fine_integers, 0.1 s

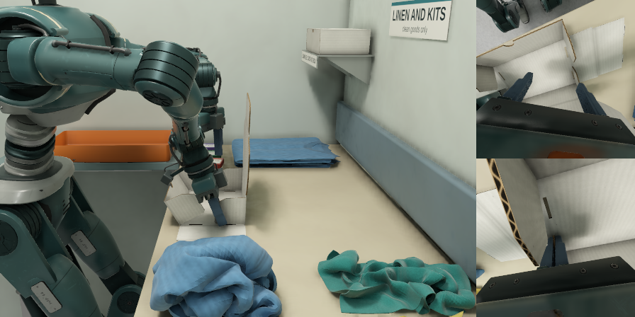R 409 -116 18, 35 -1 -94, 1 100 0, 2. L 376 62 119, 5 1 -100, 56 82 3, 86. Base. Camera 410 -1098 455, 4 96 -28, 100 -4 0
40944,-11629,1769,199,27853,-56,230,37575,6178,11914,9178,29612,361,8601,0,0,0

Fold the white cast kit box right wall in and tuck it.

40954,-11643,825,129,28114,4,0,36903,7604,11912,13391,27787,590,8601,8,-9,-1
